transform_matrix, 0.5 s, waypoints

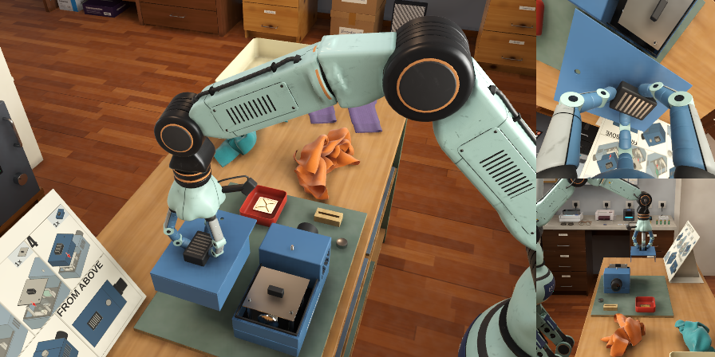R 538 130 1014, 0 0 -100, -11 99 0, 37, tips 0 -23 145, 26 14 146, -24 13 145. Base. Camera 136 634 1679, 36 -68 -64, -89 -45 -2
matrix: -0.994 -0.107 0.002 0.538 -0.107 0.994 -0.005 0.130 -0.002 -0.005 -1.000 1.014; gripper: 0.037; thumb: 0.000 -0.023 0.145; index: 0.026 0.014 0.146; middle: -0.024 0.013 0.145
base: 0.000 0.000 0.000

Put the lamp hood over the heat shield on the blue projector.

matrix: -0.993 -0.116 -0.005 0.410 -0.116 0.993 -0.006 0.090 0.006 -0.006 -1.000 1.006; gripper: 0.022; thumb: 0.000 -0.009 0.139; index: 0.001 0.003 0.134; middle: 0.000 0.003 0.133
